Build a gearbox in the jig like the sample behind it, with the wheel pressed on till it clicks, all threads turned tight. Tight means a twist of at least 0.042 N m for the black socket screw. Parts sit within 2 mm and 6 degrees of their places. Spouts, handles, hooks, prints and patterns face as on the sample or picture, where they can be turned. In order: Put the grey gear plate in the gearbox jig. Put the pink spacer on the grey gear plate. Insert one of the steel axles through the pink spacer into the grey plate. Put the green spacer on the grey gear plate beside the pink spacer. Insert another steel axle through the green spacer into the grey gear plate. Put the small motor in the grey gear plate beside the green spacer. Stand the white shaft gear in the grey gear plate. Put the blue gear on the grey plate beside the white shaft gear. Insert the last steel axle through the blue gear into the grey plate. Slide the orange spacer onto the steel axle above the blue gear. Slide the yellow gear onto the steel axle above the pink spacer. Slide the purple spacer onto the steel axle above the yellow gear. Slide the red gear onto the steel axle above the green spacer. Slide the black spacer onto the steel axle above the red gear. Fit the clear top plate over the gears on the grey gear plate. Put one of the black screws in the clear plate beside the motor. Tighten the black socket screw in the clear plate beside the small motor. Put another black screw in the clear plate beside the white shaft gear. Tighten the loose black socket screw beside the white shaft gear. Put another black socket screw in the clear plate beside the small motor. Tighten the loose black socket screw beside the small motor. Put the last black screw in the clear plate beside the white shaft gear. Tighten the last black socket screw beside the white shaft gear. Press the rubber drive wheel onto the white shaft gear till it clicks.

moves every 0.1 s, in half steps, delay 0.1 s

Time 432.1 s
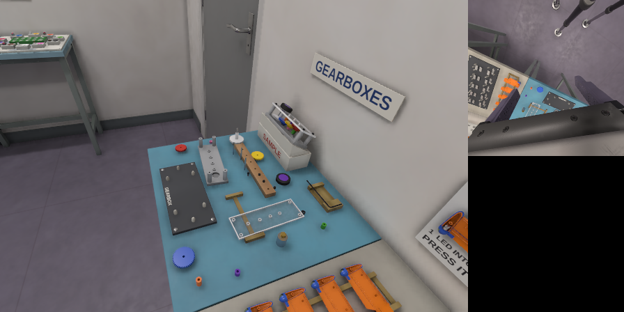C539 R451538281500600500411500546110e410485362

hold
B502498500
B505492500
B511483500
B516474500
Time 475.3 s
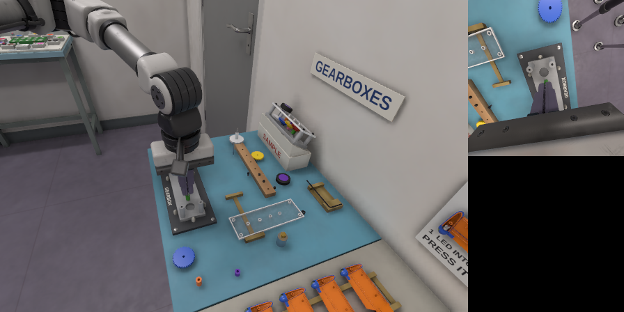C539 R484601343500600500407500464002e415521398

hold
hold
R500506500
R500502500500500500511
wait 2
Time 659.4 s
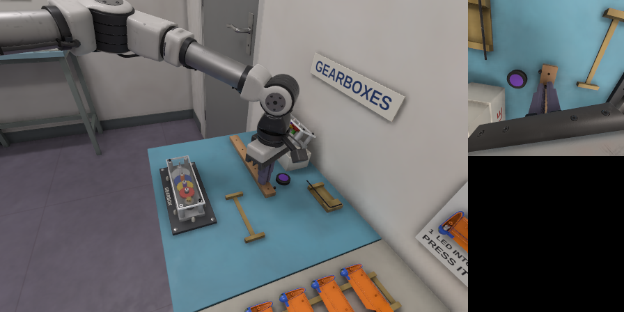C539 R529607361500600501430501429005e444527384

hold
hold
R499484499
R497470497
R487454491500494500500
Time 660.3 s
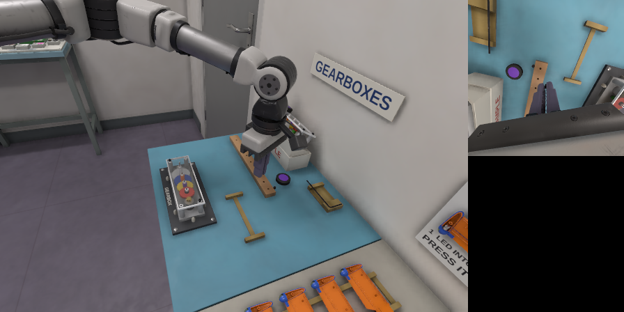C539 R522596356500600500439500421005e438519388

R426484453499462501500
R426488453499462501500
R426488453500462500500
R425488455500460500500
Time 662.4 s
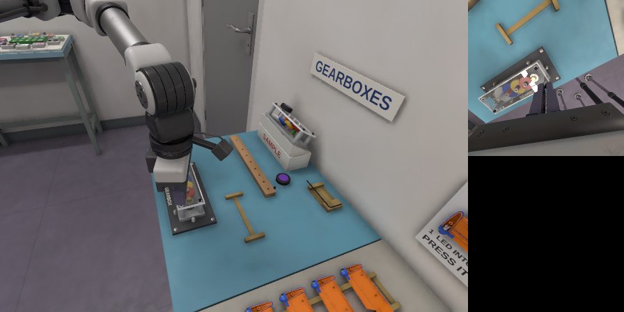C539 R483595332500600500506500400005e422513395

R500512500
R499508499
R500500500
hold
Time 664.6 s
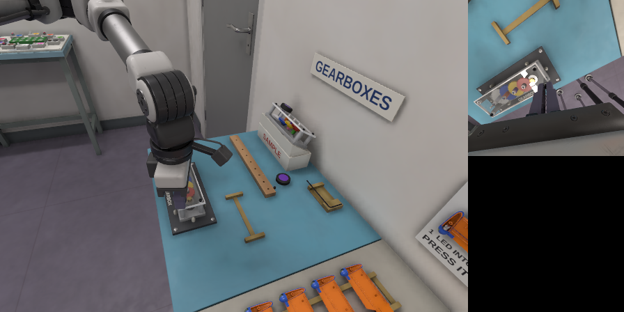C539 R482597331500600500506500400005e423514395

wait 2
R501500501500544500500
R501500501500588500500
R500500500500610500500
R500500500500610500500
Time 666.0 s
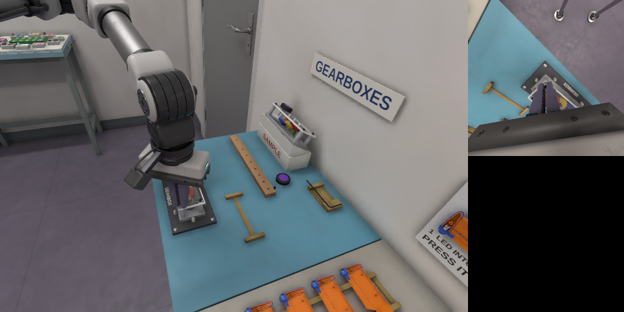C539 R483597332500600500408500539005e424512395

R500500500500612500500
R500500500500612500500
R500500500500612500500
R500500500500610500500
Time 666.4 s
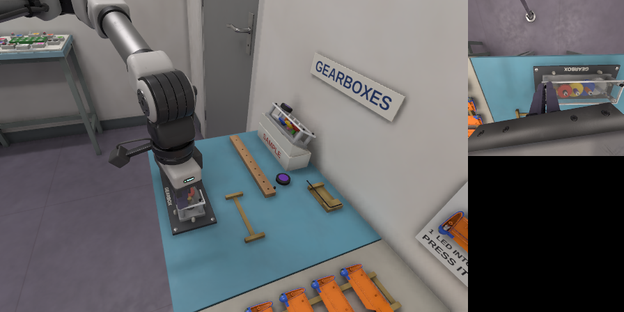C539 R483597332500600500462500593005e424512395

R500500500500610500500
R500500500500612500500
R500500500500612500500
R500500500500604500500
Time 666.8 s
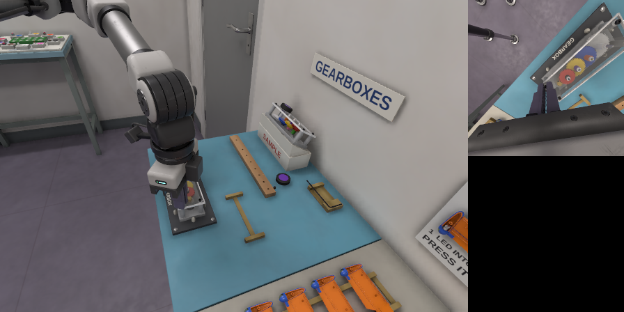C539 R483597332500600500538500592005e424511394

R500500500500568500500
R500500500500528500500
hold
hold
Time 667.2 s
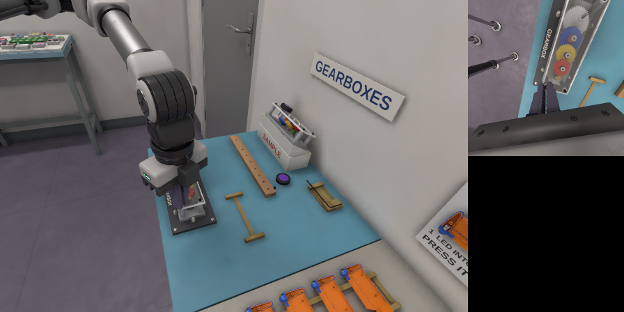C539 R483597332500600500564500577005e424511394

R500500500500500500510
hold
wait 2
R500502500500492500500
R500502500500454500500
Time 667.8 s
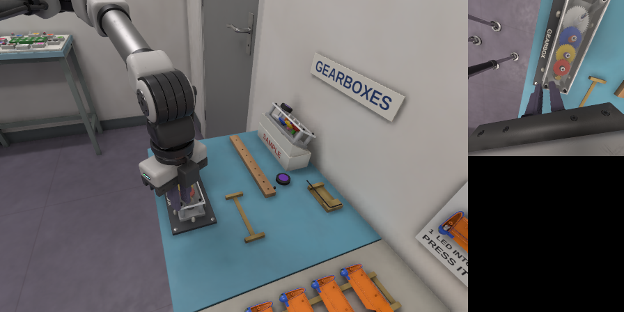C539 R483597332500600500564500577015e424511394

R499500499500412500500
R500500500500386500500
R500500500500382500500
R500500500500380500500
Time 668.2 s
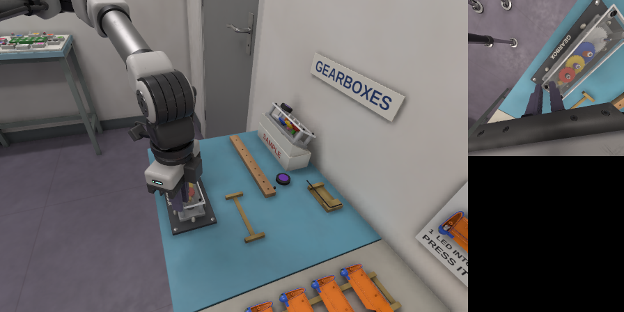C539 R483597332500600500508500600015e424511394

R500500500500380500500e497508503
R500500500500382500500
R500500500500382500500
R500500500500382500500
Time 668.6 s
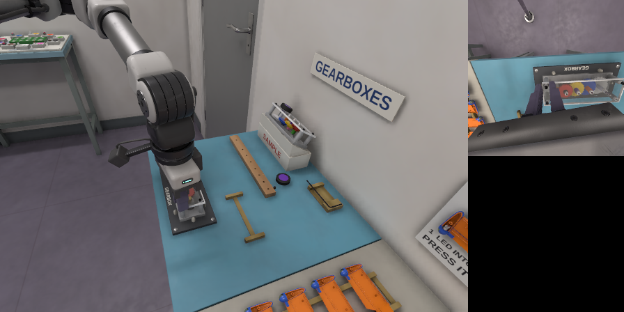C539 R483598332500600500432499573015e424512395

R500500500500380500500
R500500500500380500500
R500500500500380500500
R500500500500382500500
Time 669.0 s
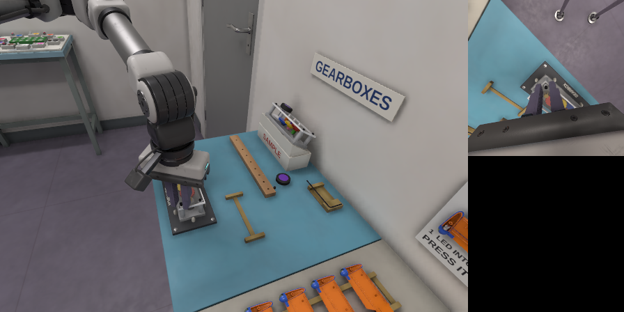C539 R483598331499600500400499499015e424513395

R500500500500382500500
R500500500500382500500
R500500500500380500500
R500500500500380500500
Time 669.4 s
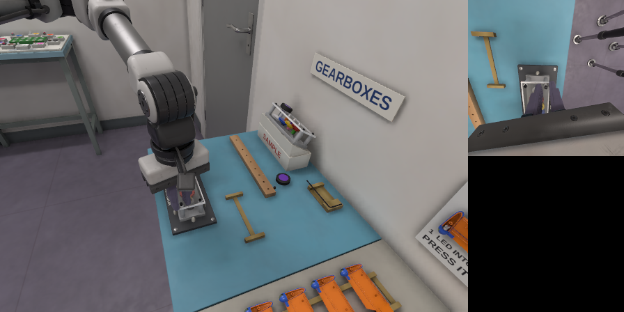C539 R483598332499600500433500425015e423513395

R500500500500382500500
R500500500500382500500e499508501
R500500500500382500500
R500500500501380499500
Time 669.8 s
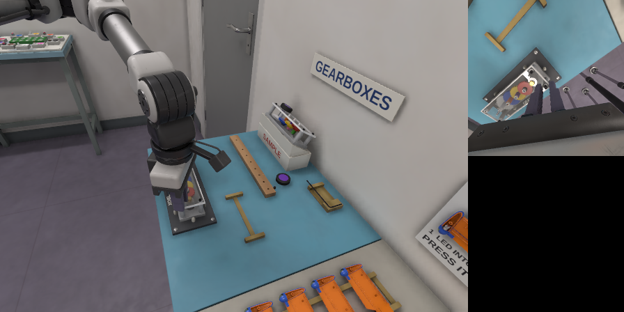C539 R482597331499600500510500401015e423514395

R500500500503380500500
R500500500500382500500
R500500500500382500500
R500500500500380500500
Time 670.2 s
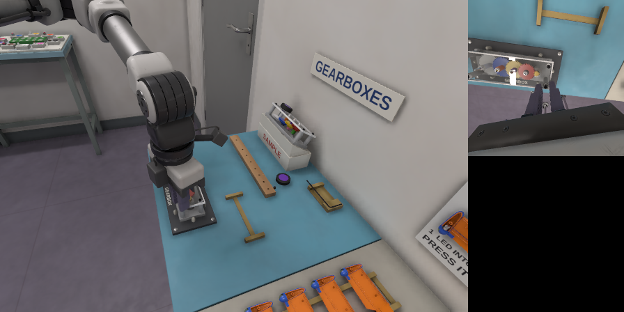C539 R483598332500600500580500440015e423515395

R500500500500380500500
R500500500500382500500
R500500500500390500500
R500500500500428500500
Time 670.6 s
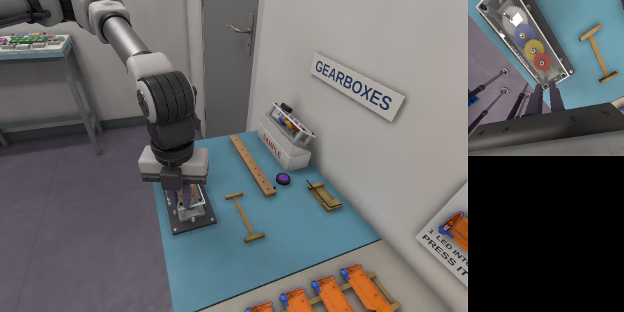C539 R483597331500600500598500519015e423516395

R500500500500468500500
hold
R500500500500500500485
hold
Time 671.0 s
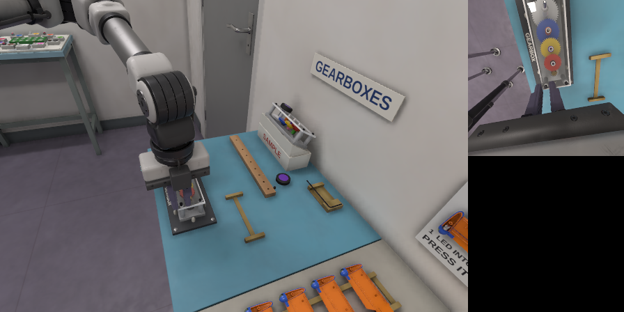C539 R483597331500600500591500541015e423516395

hold
hold
hold
hold
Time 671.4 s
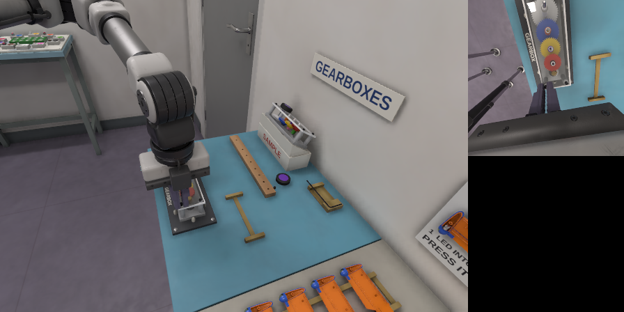C539 R483597331500600500591500541005e423516395

R500500500500508500500
R500500500500546500500
R500500500500588500500
R500500500500614500500
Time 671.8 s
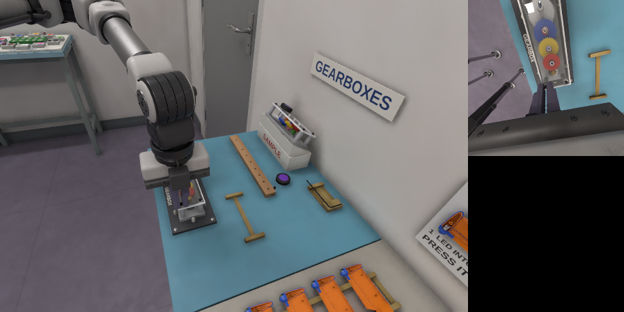C539 R483597331500600500598500521005e423516395

R500500500500618500500
R500500500500618500500
R500500500500618500500e500502500
R500500500500620500500
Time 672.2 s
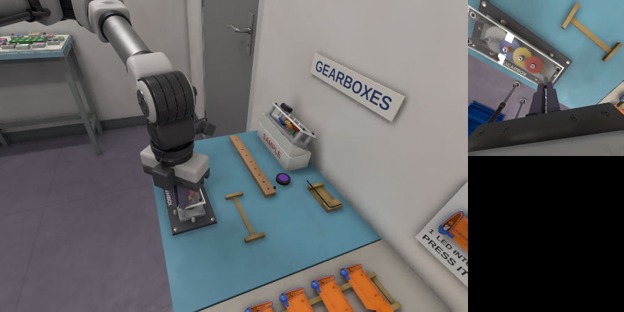C539 R483597332500600500582500443005e423515395

R500500500500620500500
R500500500500620500500
R500500500500618500500
R500500500500618500500
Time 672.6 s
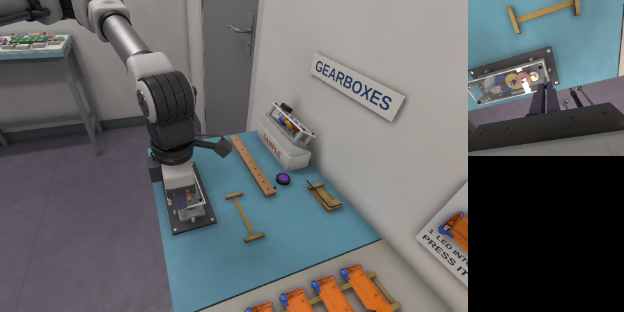C539 R483598332500600500513500401005e423514395

R500500500500618500500
R500500500500620500500
R500500500500620500500
R500500500500620500500
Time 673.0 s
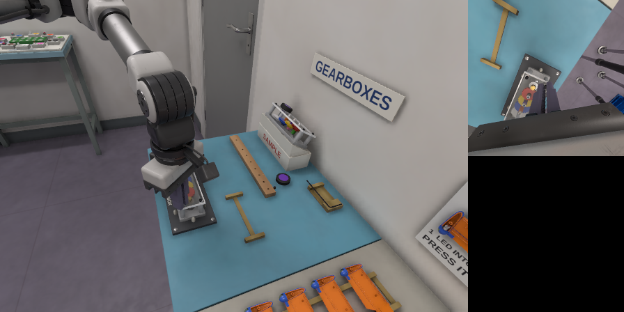C539 R483598332500600500435500424005e423513395

R500500500500618500500e500504500
R500500500500618500500
R500500500500618500500
R500500500500620500500
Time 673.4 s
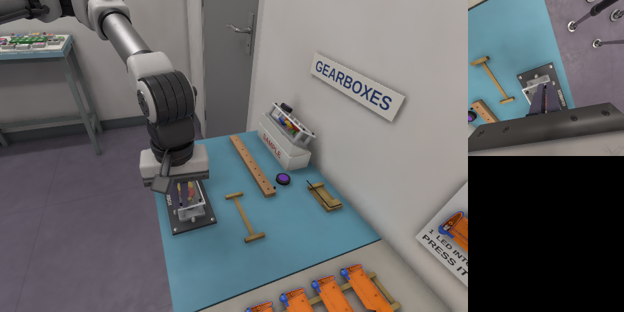C539 R483598332500600500400500496005e423513395

R500500500500620500500
R500500500500618500500
R500500500500618500500
R500500500500618500500
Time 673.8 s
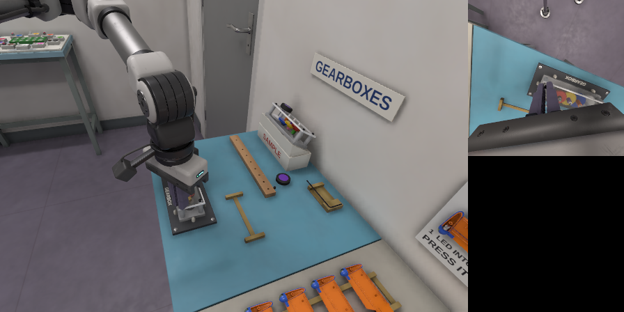C539 R483598332500600500430500571005e424512395

R500500500500620500500
R500500500500620500500
R500500500500620500500
R500500500500618500500
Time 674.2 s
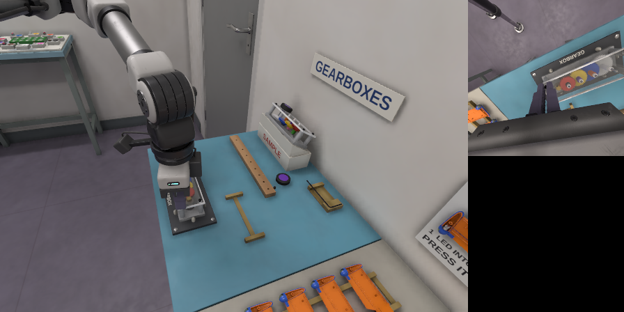C539 R483598332500600500506500600005e424511394

R500500500500610500510
R500500500500572500500
R500500500500530500500
R500500500500506500500
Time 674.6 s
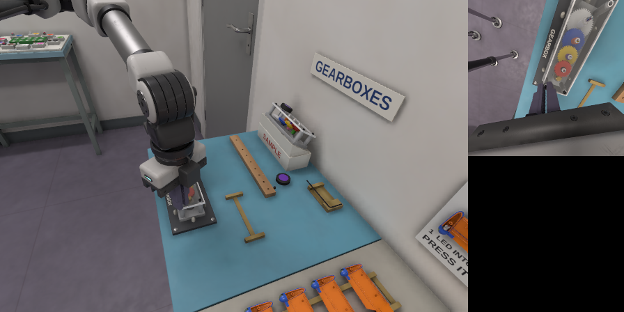C539 R483598332500600500563500578014e424511394

hold
hold
R500502500500454500500e497508503
R500502500500408500500
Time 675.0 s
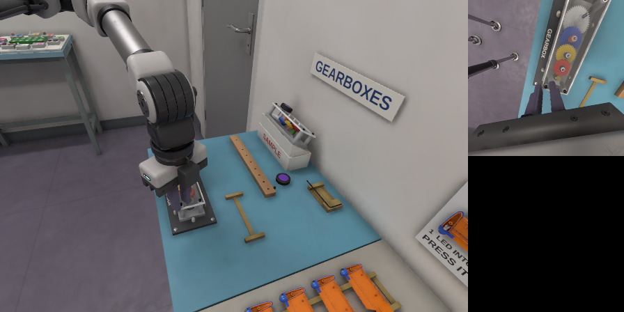C539 R483598332500600500556500583015e424511394

R500500500500382500500
R500498500500380500500
R500500500500380500500
R500500500500382500500
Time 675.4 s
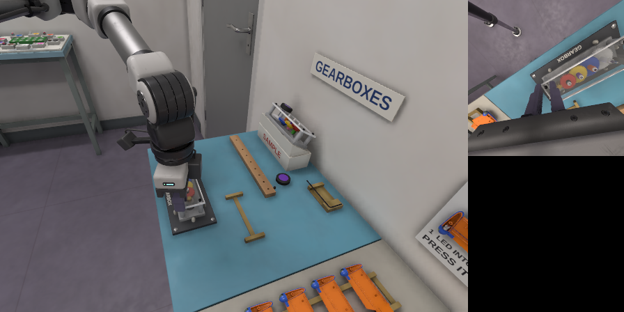C539 R483598332500600500477500597015e424512395

R500500500500382500500
R501500499500382500500
R500500500500380500500
R500500500500380500500
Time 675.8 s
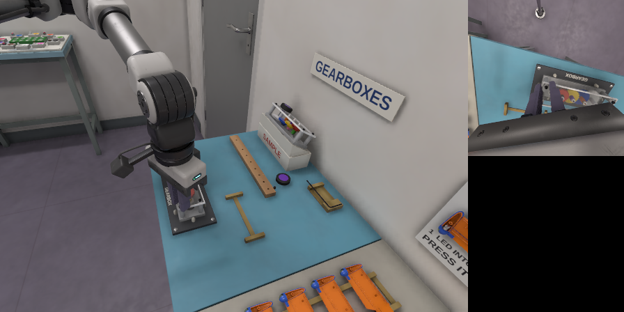C539 R483598331500600500413499549015e424512394

R500500500500382500500
R500500500500382500500
R500500500500382500500
R500500500500380500500
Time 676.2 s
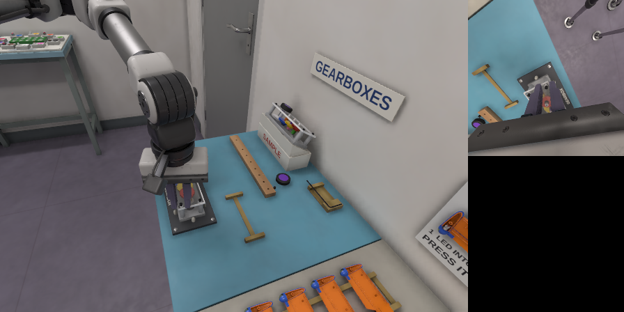C539 R483598332499600500405500468015e424513395

R500500500500380500500e499510501
R500500500500386500500
R500500500500412500500
R500500500500440500500
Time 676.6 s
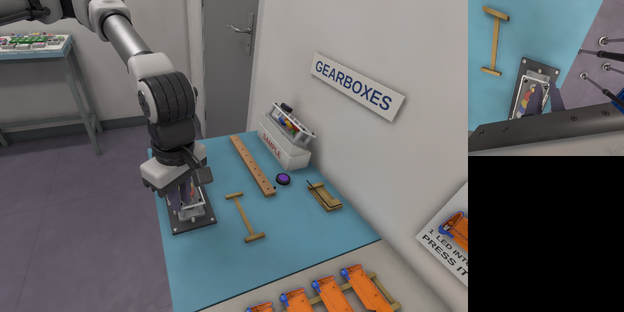C539 R483598331499600500453500412015e423514395

R500500500500458500500
R500500500501462499500
R500500500501462499500
R500500500500456500500
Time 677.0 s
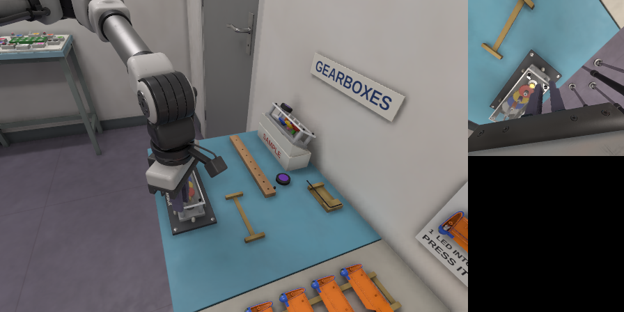C539 R483598331500600500480500402015e423514395

R500500500500430500500
R500500500500402500500
R500500500500386500500
R500500500500386500500
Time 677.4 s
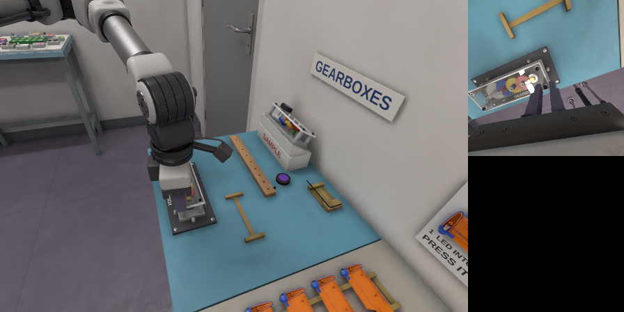C539 R483598331500600500540500408015e423515395

R500500500500412500500
R500500500500440500500
R500500500500456500500
R500500500500460500500
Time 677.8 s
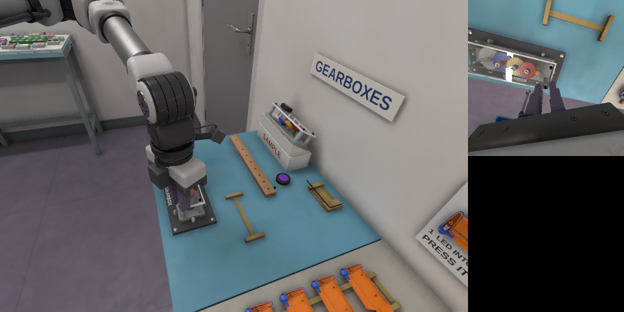C539 R483598331500600500579500439015e423515395

R500500500500462500500
R500500500500456500500
R500500500500430500500
R500500500500402500500
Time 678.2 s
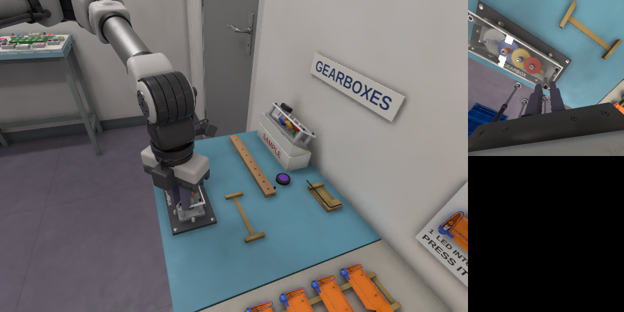C539 R483598331500600500596500470015e423516395

R500500500500386500500
R500500500500390500500
R500500500500428500500
R500500500500470500500
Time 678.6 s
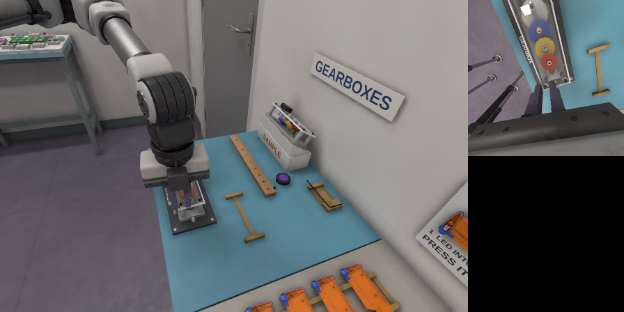C539 R483598331500600500592500538015e423516395

hold
R500500500500500500485
hold
hold
hold
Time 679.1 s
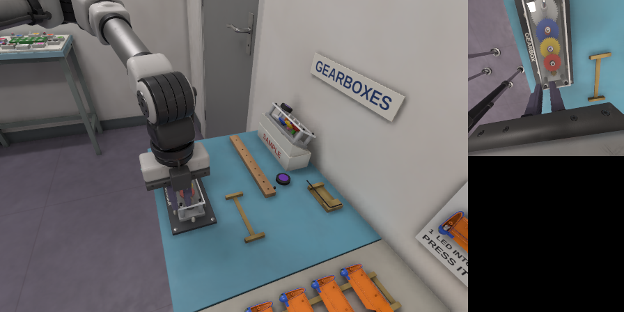C539 R483598331500600500591500541014e423516395

hold
hold
R500500500500508500500
R500500500500546500500
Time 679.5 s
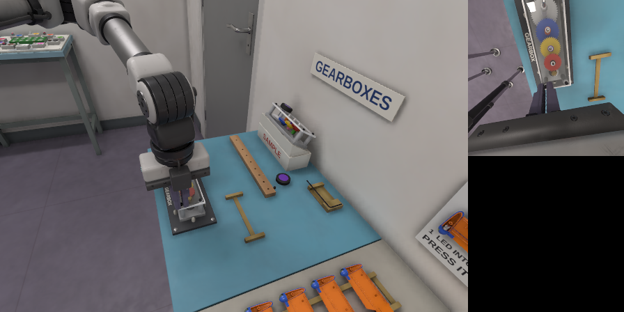C539 R483598331500600500592500540005e423516395

R500500500500588500500
R500500500500612500500
R500500500500618500500
R500500500500620500500
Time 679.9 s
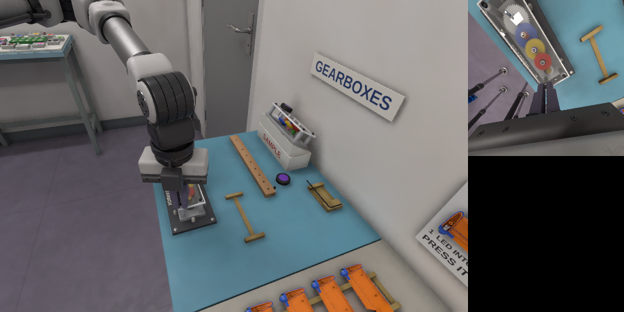C539 R483598331500600500598500481005e423515395

R500500500500620500500e500500500
R500500500500618500500
R500500500500618500500
R500500500500618500500
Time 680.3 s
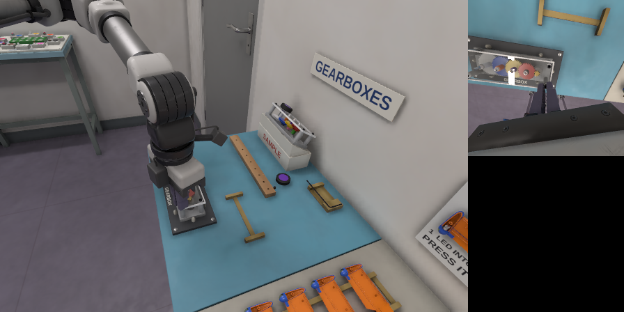C539 R483598331500600500552500415005e423515395

R500500500500620500500
R500500500500620500500
R500500500500618500500
R500500500500618500500
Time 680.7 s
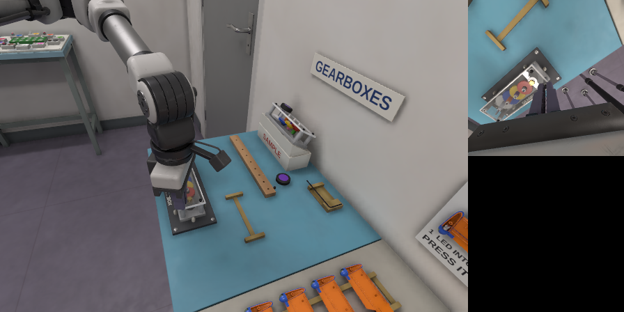C539 R483598331500600500472500404005e423514395

R500500500500620500500
R500500500500620500500
R500500500500618500500
R500500500500618500500
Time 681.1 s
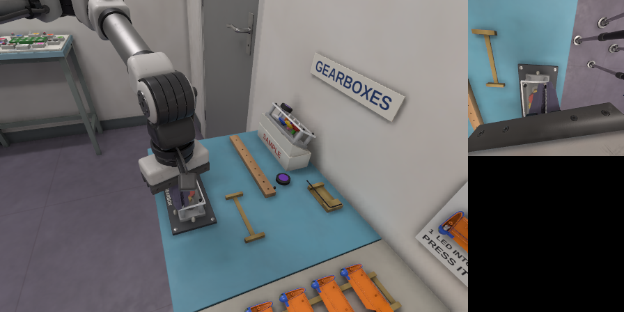C539 R483598332500600500410500456005e424513395

R500500500500620500500
R500500500500620500500
R500500500500618500500e499502501
R500500500500618500500
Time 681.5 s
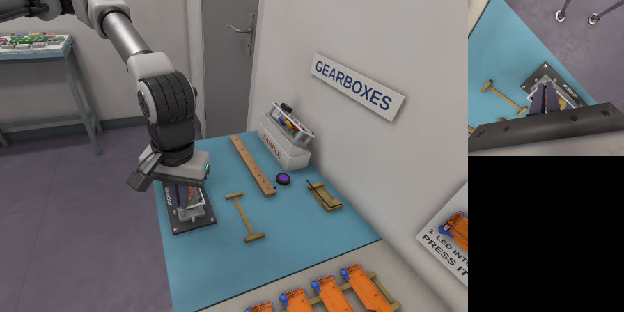C539 R483598332500600500407499537005e424512395

R500500500500618500500
R500500500500620500500
R499500499500620500500
R499500499500618500500
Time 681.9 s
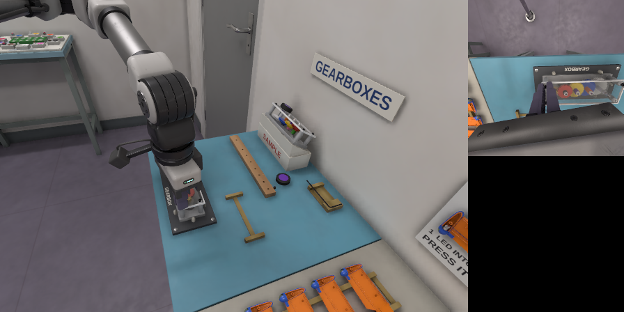C539 R483598332500600501465499594005e424512394

R500500500500618500500
R500500500499620501500
R500500500499612501510
R500500500500572500500
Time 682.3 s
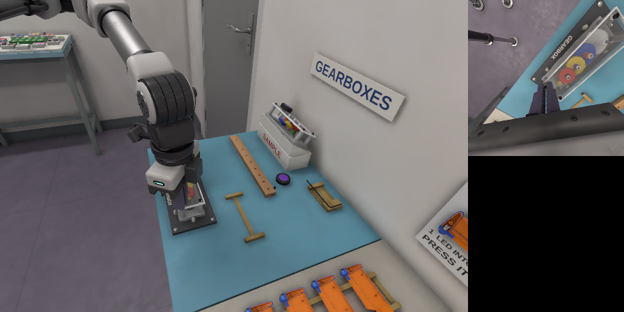C539 R483598331499600500545500589005e424511394

R500502500500530500500
hold
hold
hold
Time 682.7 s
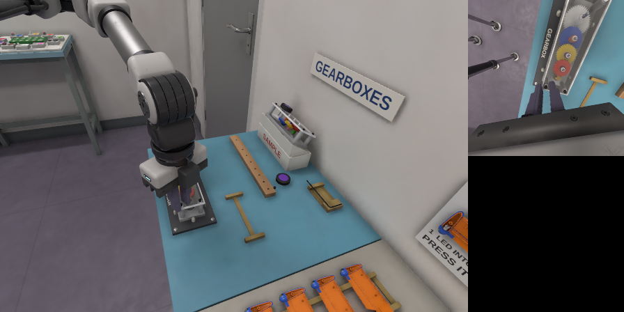C539 R483598331499600500564500577015e424511394

hold
hold
R500498500500454500500
R500498500500408500500e499508501
R500498500500382500500
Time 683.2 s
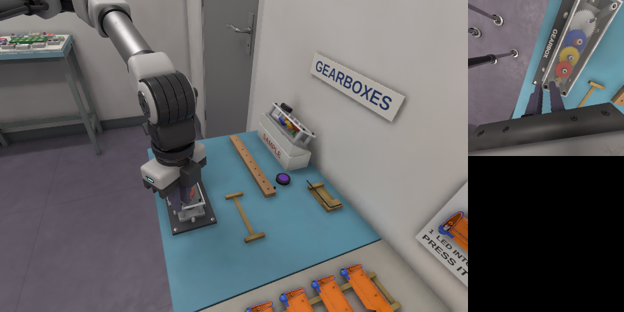C539 R483598331499600500538500592015e424511394

R500500500500382500500
R500500500500380500500
R500500500500386500500
R500500500500412500500
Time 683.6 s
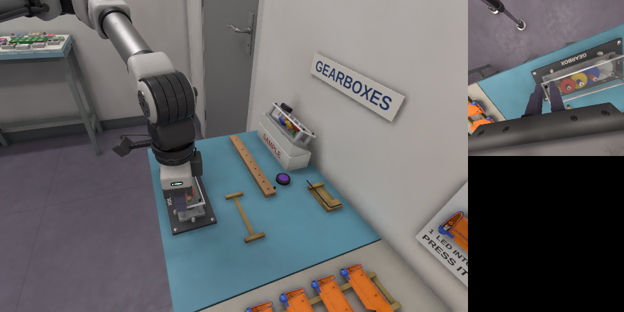C539 R483598331500600500458500591015e424512395

R500500500500440500500
R500500500500456500500
R500500500500460500500
R500500500500462500500
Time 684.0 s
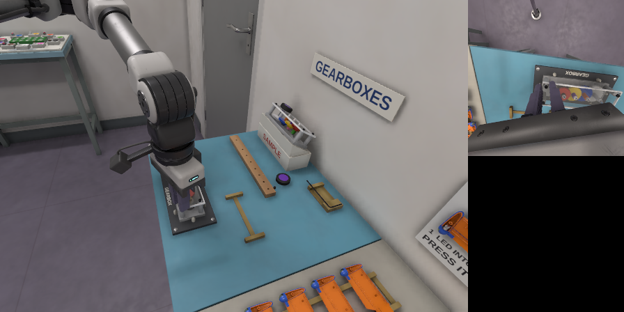C539 R483598331500600500428500569015e424512395

R500500500500458500500
R500500500500432500500
R500500500500402500500
R500500500500384500500
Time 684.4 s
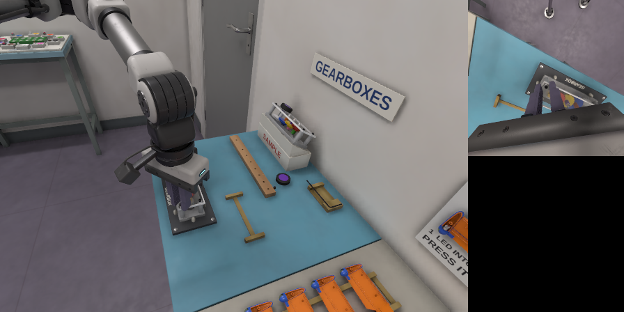C539 R483598331500600500404500529015e423513395

R500500500500382500500
R500500500500382500500
R500500500500382500500
R500500500500380500500
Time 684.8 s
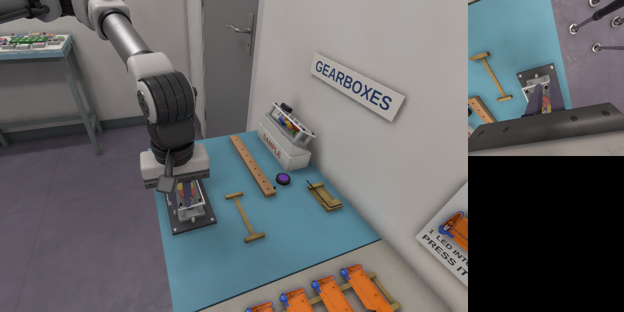C539 R483598331500600500414500449015e423513395

R500500500500380500500
R500500500500380500500
R500500500500382500500
R500500500500382500500
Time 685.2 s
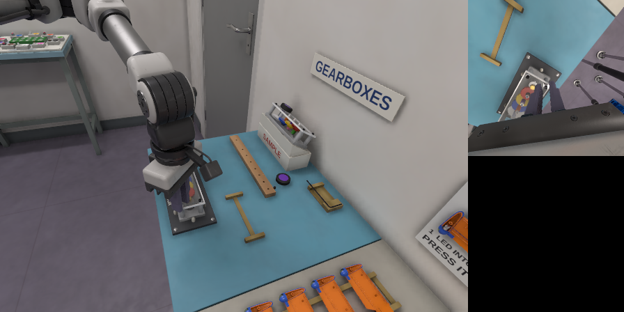C539 R483598331500600500480500402015e423514395

R500500500501382501500
R500500500501380501500
R500500500500380500500
R500500500500382500500
